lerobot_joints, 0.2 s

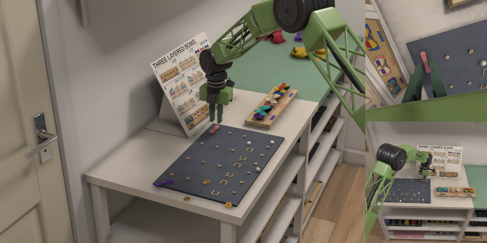R joints 3 48 82 0 50 62, 985 -40 42, 0 1 -100, -91 -42 0, 18. Torso joints 533. Base. Camera -325 1056 910, 72 -52 -45, -60 -80 -3
{"j1.pos": 2.6, "j2.pos": 47.7, "j3.pos": 82.0, "j4.pos": 0.4, "j5.pos": 50.2, "j6.pos": 62.3, "grip.pos": 17, "t1.pos": 532.5, "forward.pos": 0.0, "left.pos": 0.0, "turn_left.pos": 0.0}

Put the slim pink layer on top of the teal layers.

{"j1.pos": 2.3, "j2.pos": 48.4, "j3.pos": 82.8, "j4.pos": -0.2, "j5.pos": 48.4, "j6.pos": 62.4, "grip.pos": 17, "t1.pos": 532.5, "forward.pos": 0.0, "left.pos": -0.1, "turn_left.pos": 0.0}
